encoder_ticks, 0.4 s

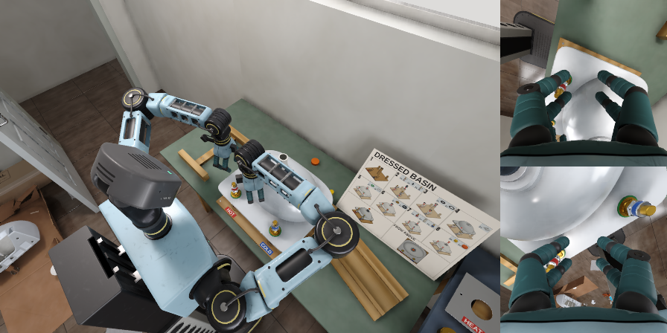R joints 102 19 -89 111 -78 91 36, 354 6 241, 0 0 -100, -56 -83 0, 38, tips 19 -27 131, 19 27 131, -19 27 131, -19 -27 131. L joints 113 56 -101 126 -76 89 91, 375 176 242, 1 1 -100, 93 37 1, 38, tips 18 27 131, 19 -27 131, -19 -27 131, -19 27 131. Torso joints 668. Base. Camera 86 -344 1013, 35 47 -81, 73 -68 -7
3207,2268,1037,3308,1162,3079,2457,38,19,-27,131,19,27,131,-19,27,131,-19,-27,131,3331,2684,900,3483,1186,3065,3080,38,18,27,131,19,-27,131,-19,-27,131,-19,27,131,668,0,0,2048

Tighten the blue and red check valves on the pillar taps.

3171,2379,1072,3392,1146,3116,1827,38,19,-27,131,19,27,131,-19,28,131,-19,-27,131,3343,2537,877,3475,1206,2993,3645,38,18,27,131,19,-27,131,-19,-27,131,-19,27,131,668,0,0,2048
